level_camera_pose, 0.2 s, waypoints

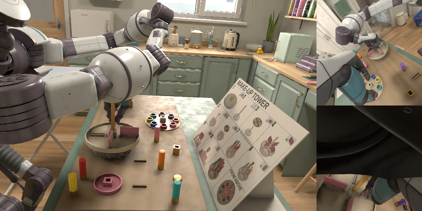R -132 393 793, -7 100 1, -99 -7 15, 0, tips 21 46 153, 25 66 155, 9 56 79. L -10 273 1077, 0 100 0, 9 0 100, 19, tips 21 -30 153, 23 -86 155, 9 -54 92. Camera 1343, 3 39 92, 100 -7 0
R467598448493600501401493515000t500500500i500500500m500500500 L498568519500600500509500600019t500500500i500500500m500500500

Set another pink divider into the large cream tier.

R467598448490599499401490514000t502510497i502489496 L498568519500600500509500600020m500500499
